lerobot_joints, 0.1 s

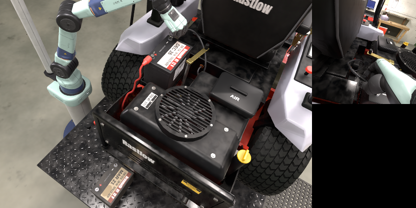R joints -15 20 19 44 -15 77 45, 563 276 1314, 2 36 -93, 99 -15 -4, 0, tips 16 41 124, 16 61 126, 6 45 64, -9 30 86, -21 41 52. Camera 859 -480 1929, -23 50 -83, 84 54 9
{"j1.pos": -15.2, "j2.pos": 20.4, "j3.pos": 18.9, "j4.pos": 44.0, "j5.pos": -14.7, "j6.pos": 76.9, "j7.pos": 44.7, "grip.pos": 0, "thumb_x.pos": 16.4, "thumb_y.pos": 40.8, "thumb_z.pos": 124.1, "index_x.pos": 15.5, "index_y.pos": 60.5, "index_z.pos": 125.5, "middle_x.pos": 6.5, "middle_y.pos": 45.0, "middle_z.pos": 63.6, "ring_x.pos": -9.3, "ring_y.pos": 30.1, "ring_z.pos": 85.7, "little_x.pos": -21.3, "little_y.pos": 41.2, "little_z.pos": 51.8}

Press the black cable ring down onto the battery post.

{"j1.pos": -14.9, "j2.pos": 18.2, "j3.pos": 18.6, "j4.pos": 48.6, "j5.pos": -15.2, "j6.pos": 72.2, "j7.pos": 45.2, "grip.pos": 0, "thumb_x.pos": 15.0, "thumb_y.pos": 45.5, "thumb_z.pos": 122.5, "index_x.pos": 16.7, "index_y.pos": 53.8, "index_z.pos": 123.7, "middle_x.pos": 6.4, "middle_y.pos": 44.3, "middle_z.pos": 63.1, "ring_x.pos": -8.3, "ring_y.pos": 30.1, "ring_z.pos": 83.7, "little_x.pos": -21.2, "little_y.pos": 41.2, "little_z.pos": 51.7}
